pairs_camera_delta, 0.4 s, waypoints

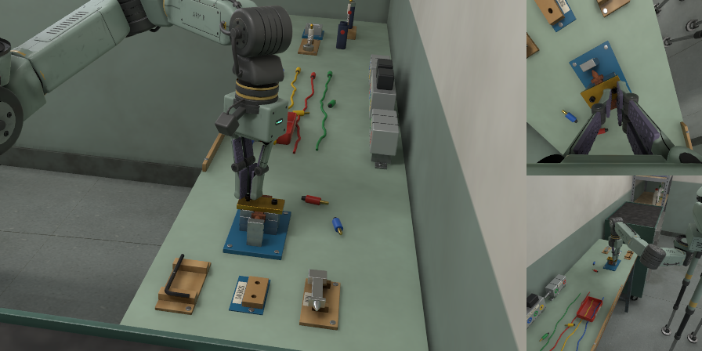R -19 17 1023, -6 90 44, -82 -29 49, 8. Base. Camera 543, 6 -90 -44

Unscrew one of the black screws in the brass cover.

position x=-6 y=+0 z=+0 rotation rx=+2.8 ry=-43.0 rz=-21.2 grip=-2 | base forward=+0 left=+0 turn_left=+0.0
